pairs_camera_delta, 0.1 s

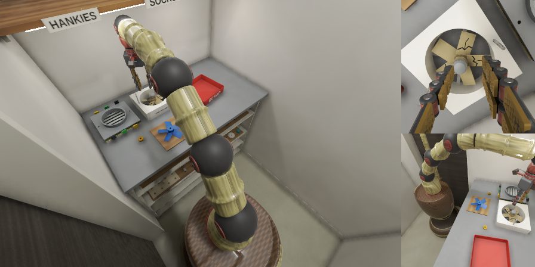R -299 -259 879, 0 59 81, -99 9 -7, 42. Base. Camera 1512, 0 -60 -80

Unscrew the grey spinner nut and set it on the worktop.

position x=+14 y=+0 z=+32 rotation rx=+0.1 ry=+8.1 rz=+11.0 | base forward=+0 left=+0 turn_left=+0.0
